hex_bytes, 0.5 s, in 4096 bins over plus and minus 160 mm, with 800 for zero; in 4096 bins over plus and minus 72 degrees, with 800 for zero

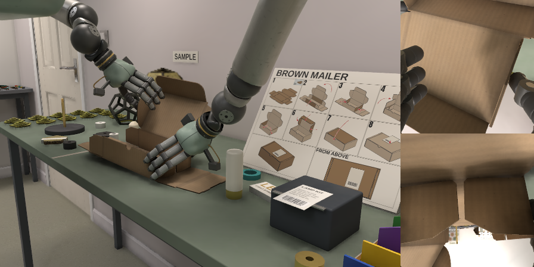R -74 283 886, -58 67 46, -62 -1 -78, 126, tips 0 -80 141, 23 76 146, 0 68 146, -23 67 145. L -156 154 1020, 62 76 20, -60 30 74, 89, tips 0 54 145, 23 -52 146, 0 -52 146, -23 -52 146. Base. Camera 322, 0 23 97, 100 0 0

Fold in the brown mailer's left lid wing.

80080080080080080015A8008008008008008008008008008008008007807999B98668028076A1800800800800800800800800800800800800800800800
